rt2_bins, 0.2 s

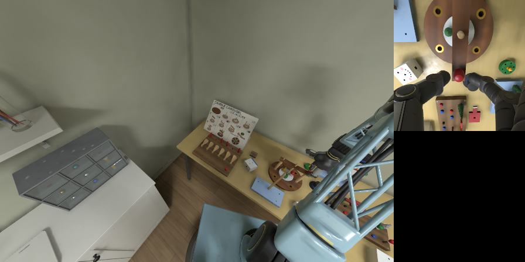R 559 -373 987, 2 -2 -100, 89 -45 3, 32, tips 0 -29 176, 30 123 159, 0 27 178, -30 116 165. Base. Camera 17 223 1759, 66 17 -73, 25 -97 0

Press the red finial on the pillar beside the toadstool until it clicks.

0 128 128 125 128 128 128 200 128 128 128 128 128 128 128 128 128 128 128 128 128 128 128
